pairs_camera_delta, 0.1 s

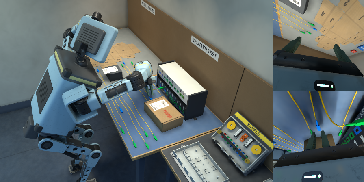R 101 21 1790, 21 97 16, 91 -25 32, 19. L -241 -426 1999, 29 58 76, -65 -46 61, 110. Base. Camera 1149, 0 -80 -61

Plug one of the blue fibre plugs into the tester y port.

R: position x=+1 y=+4 z=+4 rotation rx=+0.0 ry=-0.1 rz=-0.1
